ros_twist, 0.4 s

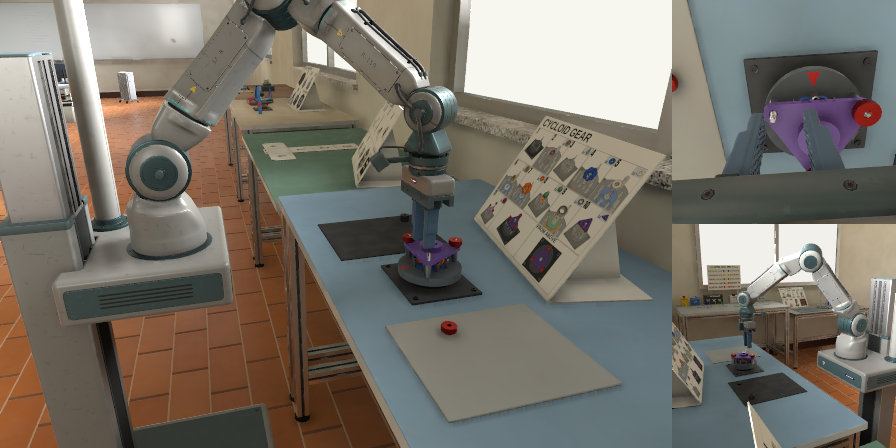R 509 -230 109, 1 0 -100, -2 100 0, 32. Base. Camera 150 -957 441, 24 90 -36, 96 -26 -1

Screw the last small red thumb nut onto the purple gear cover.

twist: {linear: {x: -0.021, y: -0.196, z: -0.032}, angular: {x: -0.01, y: 0.02, z: 1.90}}
gripper: {position: 0.032}
cmd_vel: {linear: {x: 0.000, y: 0.000}, angular: {z: 0.000}}
